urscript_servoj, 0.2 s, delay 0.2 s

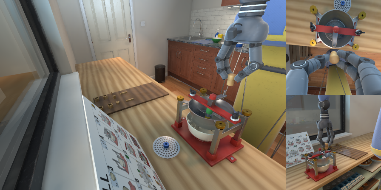R joints 104 15 -108 126 -71 2 -66, 529 46 263, 1 0 -100, -9 -100 0, 17, tips 0 -20 176, 15 18 178, -15 19 177. Torso joints 915. Base. Camera 1030 261 455, -44 -75 -49, -84 54 -6
servoj([1.8222, 0.2576, -1.8923, 2.2019, -1.2333, 0.0394, -1.1434])
rq_move(227)
set_thumb([0.000, -0.020, 0.176])
set_index([0.015, 0.018, 0.178])
set_middle([-0.015, 0.019, 0.177])
set_torso([0.915])
set_base([0.000, 0.000, 0.0000])

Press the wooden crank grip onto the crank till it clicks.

servoj([1.8094, 0.2568, -1.9106, 2.1663, -1.2342, 0.0121, -1.1848])
rq_move(252)
set_thumb([0.000, -0.011, 0.172])
set_index([0.015, 0.010, 0.175])
set_middle([-0.015, 0.013, 0.175])
